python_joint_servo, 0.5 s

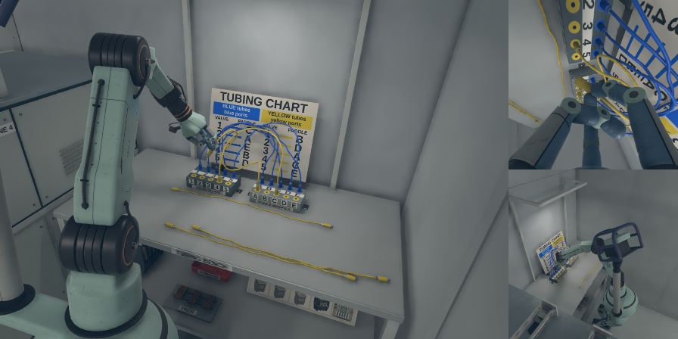R joints -14 17 97 -44 52 73, 545 6 188, 33 -45 -83, 75 -41 52, 13, tips 0 28 100, 7 1 142, -8 0 143. Torso joints 252. Base. Camera -447 -423 712, 84 22 -49, 28 -96 4
arm.servo_j([-0.249, 0.302, 1.698, -0.769, 0.900, 1.279])
arm.gripper.move(0.013)
arm.move_thumb(0.000, 0.028, 0.100)
arm.move_index(0.007, 0.001, 0.142)
arm.move_middle(-0.008, 0.000, 0.143)
torso.move(0.252)
base.move(0.000, 0.000, 0.000)

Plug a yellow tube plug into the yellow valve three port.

arm.servo_j([-0.365, 0.463, 1.845, -1.348, 0.951, 2.288])
arm.gripper.move(0.010)
arm.move_index(-0.005, -0.002, 0.134)
arm.move_middle(0.004, -0.001, 0.136)
